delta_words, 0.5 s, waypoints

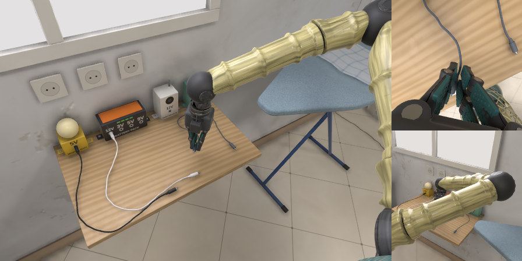R 42 668 567, 0 100 0, 96 0 -28, 10. Camera 752, 4 73 68, 100 -6 0

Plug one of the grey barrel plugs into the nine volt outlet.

R left 45 up 7 away 11 cw 32 close 10
